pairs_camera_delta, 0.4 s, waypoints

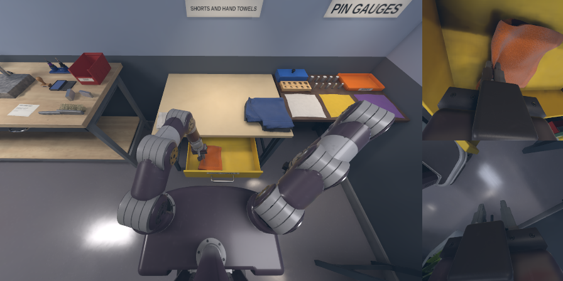R 417 202 800, 0 55 84, 55 -70 46, 35. L -58 110 981, 17 55 81, 99 -8 -15, 8. Base. Head 0 58. Camera 1592, 0 -53 -85

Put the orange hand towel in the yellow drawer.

R: position x=+0 y=+0 z=+0 | L: position x=-2 y=-8 z=-16 rotation rx=-0.1 ry=-2.1 rz=+1.3 grip=+24 | base forward=+0 left=+0 turn_left=+0.0
